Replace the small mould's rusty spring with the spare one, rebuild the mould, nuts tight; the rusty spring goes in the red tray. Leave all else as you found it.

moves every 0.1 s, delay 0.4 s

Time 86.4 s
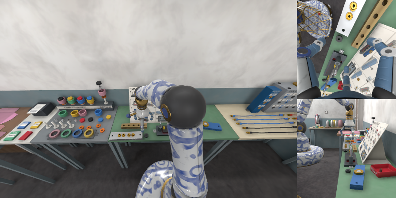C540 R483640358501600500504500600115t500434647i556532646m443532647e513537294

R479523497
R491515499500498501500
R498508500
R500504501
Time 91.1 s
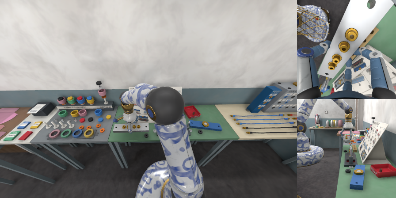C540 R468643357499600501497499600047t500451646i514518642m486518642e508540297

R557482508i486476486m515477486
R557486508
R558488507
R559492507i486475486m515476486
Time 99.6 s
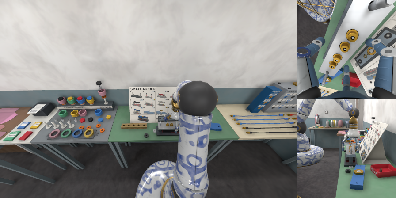C540 R543651366504600499497501600113t500431647i554531646m447531647e527539302

R549496509500504501500
R556503509501504501500
R558509509501504501500
R557512509500504500500
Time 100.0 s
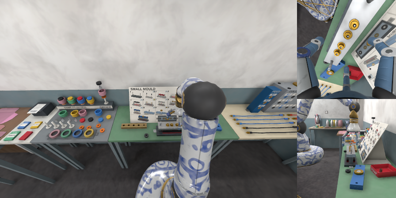C540 R550642367504600499498501600118t500432647i557533646m443533647e529538299

R556514509500503500500
R555517509501503500500
R555519509501504500500
R551520508501504500500
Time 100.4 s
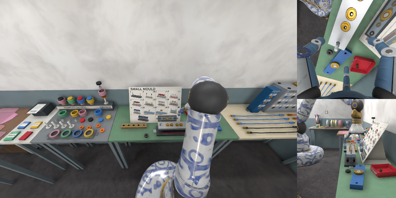C540 R572642370501600499505500600117t500433647i557533646m443533647e537542307

R543520507501504500500
R532517505501503500500
R519512504501503500500
R509507502
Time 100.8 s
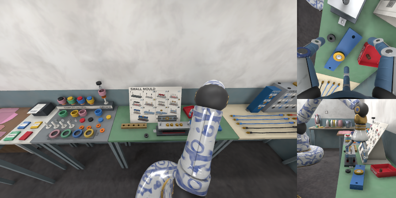C540 R597649374501600499510501600117t500433647i557533646m443533647e550552317

R503504501
hold
hold
hold
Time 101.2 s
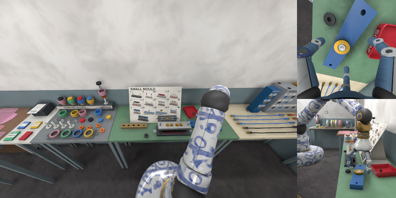C540 R611657376499600500515501599117t500433647i557533646m443533647e559561322

hold
R500500500
hold
hold
R500508500t500505500i495497500m504498500
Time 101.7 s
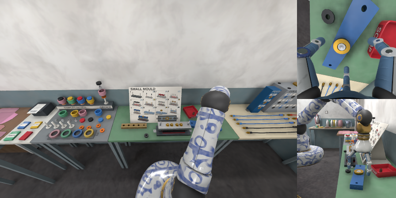C540 R612658376500600500515500599117t500433647i557533646m443533647e560562323

R500516499t500510500i490495500m509495500
R500520499t500511500i489494500m510494500
R500520499t500508500i489494500m510494500
R500516500t500505500i489494500m510494500
R500510500t500504500i490494500m510494500
R500504500t500506500i490494500m510494500
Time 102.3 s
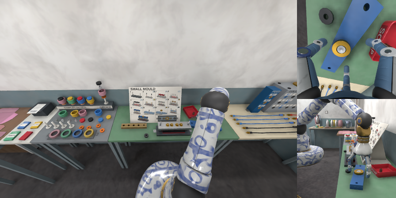C540 R612662376500600500515500599103t500440647i551530646m449530647e560563324

R500501500t500508500i490494500m510494500
Rt500505500i496497500m509495500
Rt500499500i496497500m500500499
Ri496496500m499500500
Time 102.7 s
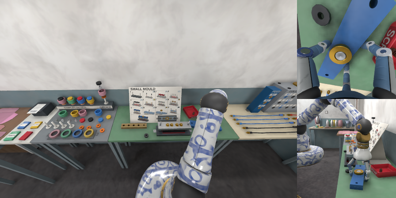C540 R612668376500600500515500599079t500448647i538522646m460523647e562566325

hold
Rt500501500i499498499m501499500
Rt500515498i483489494m517490495
Rt500529494i468481485m532481486
Rt500537489i461476476m538477478
R500499500t500537489i470476480m529477482
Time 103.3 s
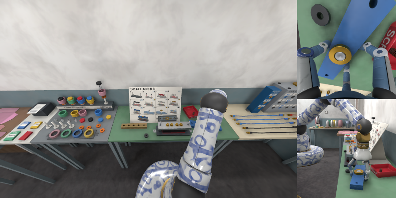C540 R612668376500600500515500599072t500448647i533520647m465521647e562566325

R500499501t500542486i479474484m521476485
R500499502t500540487i485474487m515475488
Ri486473487m514474488
hold
